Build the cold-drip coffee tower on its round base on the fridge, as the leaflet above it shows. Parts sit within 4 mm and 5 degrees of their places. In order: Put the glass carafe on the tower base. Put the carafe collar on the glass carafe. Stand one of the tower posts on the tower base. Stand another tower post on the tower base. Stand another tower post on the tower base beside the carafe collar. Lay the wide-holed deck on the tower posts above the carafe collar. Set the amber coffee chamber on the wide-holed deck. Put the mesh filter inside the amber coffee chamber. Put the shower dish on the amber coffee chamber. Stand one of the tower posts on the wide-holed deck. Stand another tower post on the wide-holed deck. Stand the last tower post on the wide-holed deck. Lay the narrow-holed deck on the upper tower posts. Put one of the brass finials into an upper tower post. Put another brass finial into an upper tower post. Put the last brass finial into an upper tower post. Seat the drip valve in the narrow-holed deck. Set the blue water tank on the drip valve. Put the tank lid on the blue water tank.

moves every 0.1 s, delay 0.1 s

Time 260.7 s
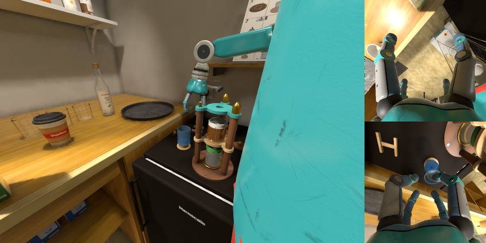C524 R509543372484599501427489433040t500473623i527500624m500527623r473500623e585478349 L399502259500600500554500584126t500573623i573500623m500427623r427500623e395462188 E442525

R501476500e500479500 L500476499e500479500
R501477499e500480500 L501477499e500479500
R500477499e500480500 L501477500e500478500
R501478499e500480500 L501477500e500478500
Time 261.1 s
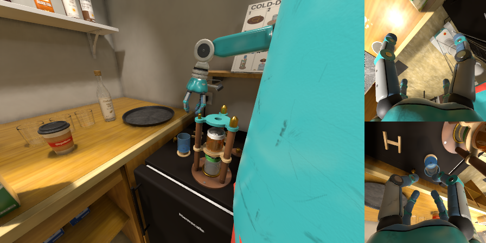C524 R509542372484599501427489433040t500473623i527500624m500527623r473500623e585478349 L399501259500600500554500584126t500573623i573500623m500427623r427500623e395462188 E442525

R501477500e500479500 L501477500e500478500
R501477500e500479500 L501477500e500478500
R500479499e500481500 L500479499e500479500
R500484499e500485500 L500485499e499483499
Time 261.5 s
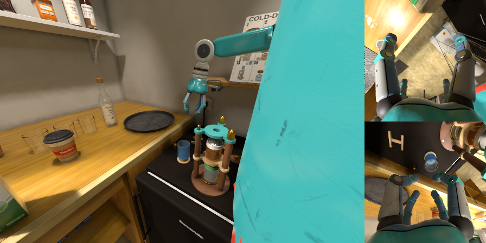C524 R509543373484599501427489433040t500473623i527500624m500527623r473500623e585478349 L399501259500600500554500584126t500573623i573500623m500427623r427500623e395462188 E442525

R501491499 L501491499
R501497500
hold
hold
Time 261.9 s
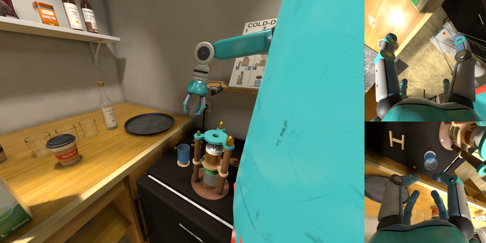C524 R509544372484599501427488433040t500473623i527500624m500527623r473500623e585479349 L399503259500600500554500584126t500573623i573500623m500427623r427500623e395462188 E442525

hold
hold
R498506503
R494515506
R490525510500500498500
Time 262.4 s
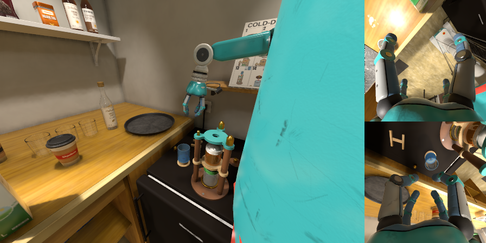C524 R508546374484599501427489433040t500473623i527500624m500527623r473500623e585480349 L399503259500600500554500584126t500573623i573500623m500427623r427500623e395461188 E442525

R487533513500500497500
R485538515500499496500 L500499500
R484541515500500496500
R483542515500500496500
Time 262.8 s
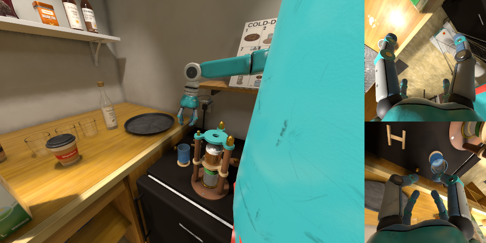C524 R502562379489599500427492432040t500473623i527500624m500527623r473500623e576494351 L399503259500600500554500584126t500573623i573500623m500427623r427500623e395461188 E442525

R483542516501500495500
R484541515501500495500
R485540513500500496500
R487536510500500497500
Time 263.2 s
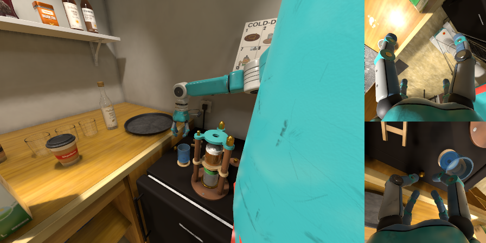C524 R494583387497600499426497432040t500473623i527500624m500527623r473500623e555510351 L399503259500600500554500584126t500573623i573500623m500427623r427500623e395461188 E442525

R489530506501500497500
R493522502
R495515499
R498507499
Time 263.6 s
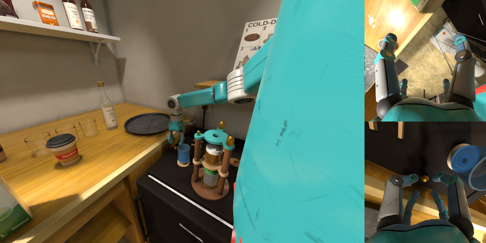C524 R491594389500600500426500432040t500473623i527500624m500527623r473500623e547515349 L399503259500600500554500584126t500573623i573500623m500427623r427500623e395461188 E442525

R499501499500499500500
hold
hold
R500505501
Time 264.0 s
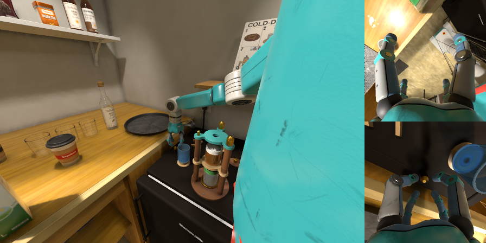C524 R490595388500600500427500432040t500473623i527500624m500527623r473500623e545516348 L399503259500600500554500584126t500573623i573500623m500427623r427500623e395461188 E442525

R499511502
R499515500
R500515500
R500514499
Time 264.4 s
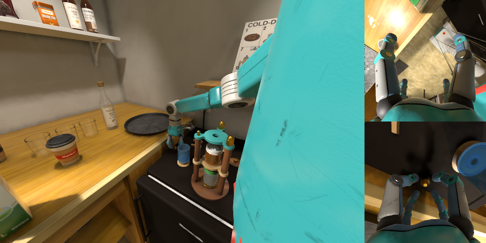C524 R489602389500600499427500432040t500473623i527500624m500527623r473500623e540519346 L399503259500600500554500584126t500573623i573500623m500427623r427500623e395461188 E442525

R501510499
R501505499
hold
hold
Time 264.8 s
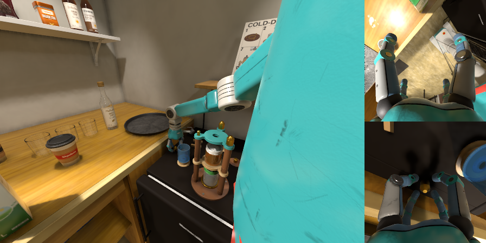C524 R489605389500600500427500432040t500473623i527500624m500527623r473500623e538520345 L399503259500600500554500584126t500573623i573500623m500427623r427500623e395461188 E442525

hold
Rt500505500i494500500m500494500r506500500
hold
Rt500505500i494500500
Rt500505500i493500500m500494500r506500500
Rt500505500i494500500m500494500r506500500
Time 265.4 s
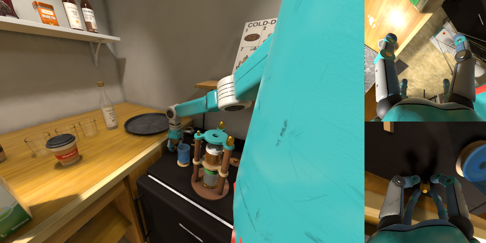C524 R489605389500600500427500432031t500478623i522500624m500522623r478500623e538520345 L399503259500600500554500584126t500573623i573500623m500427623r427500623e395461188 E442525

Rt500505500i493500500m500494500r506500500
Rt500505500i493500499m500494499r506500499
Rt500505500i493500499m500494499r506500499
Ri498500499m500499499r501500499
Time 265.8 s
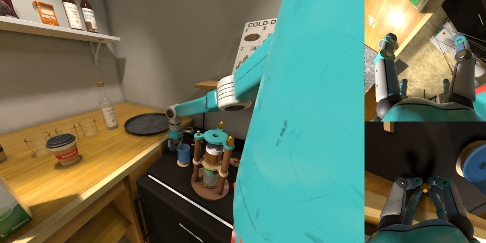C524 R489605389500600500427500432019t500484623i515500624m500516624r483500624e538520345 L399503259500600500554500584126t500573623i573500623m500427623r427500623e395461188 E442525

Rt500503498i493500497m500494497r507500497
Rt500506496i488500494m500488494r512500494
Rt500508495i486500492m500486493r514500493
Ri487500493m500487494
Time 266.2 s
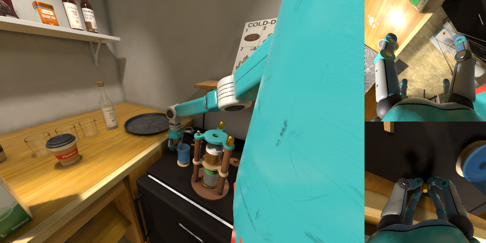C524 R489605389500600500427500432016t500486623i514500624m500515623r485500623e538520345 L399503259500600500554500584126t500573623i573500623m500427623r427500623e395461188 E442525

hold
Rt500507497r512500494
hold
hold
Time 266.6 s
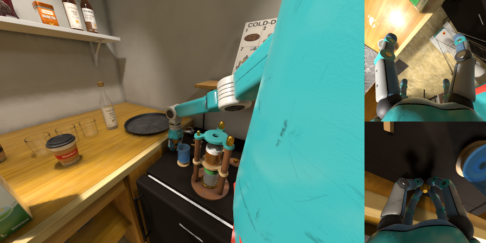C524 R489605389500600500427500432016t500486623i514500623m500515623r485500623e538520345 L399503259500600500554500584126t500573623i573500623m500427623r427500623e395461188 E442525

R500492500
R501483500
R503473498
R505465495
